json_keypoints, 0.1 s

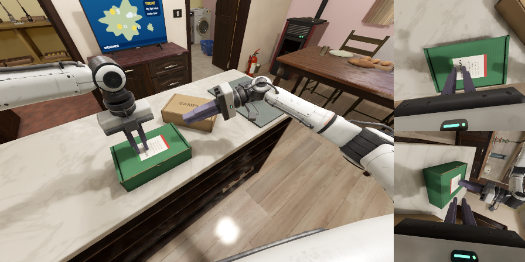R 521 -80 1017, 6 93 -36, -12 36 92, 14. L 486 92 952, 0 0 -100, 32 -95 0, 18. Base. Head -14 46. Camera 149 -20 1344, 68 -17 -72, -25 -97 0
{"right": {"points": [514.0, -192.3, 1060.1, 522.8, -86.6, 1001.4, 518.7, -74.2, 1033.1]}, "left": {"points": [485.5, 92.1, 1072.1, 491.8, 74.3, 952.1, 479.8, 109.9, 952.1]}, "base": [0.0, 0.0, 0.000], "head": [-0.248, 0.800]}

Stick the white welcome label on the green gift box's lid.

{"right": {"points": [524.7, -230.1, 1089.7, 532.9, -124.2, 1031.3, 528.8, -111.9, 1063.1]}, "left": {"points": [486.6, 87.7, 1083.1, 492.8, 70.0, 963.1, 480.7, 105.6, 963.1]}, "base": [-0.1, 0.0, 0.000], "head": [-0.245, 0.799]}
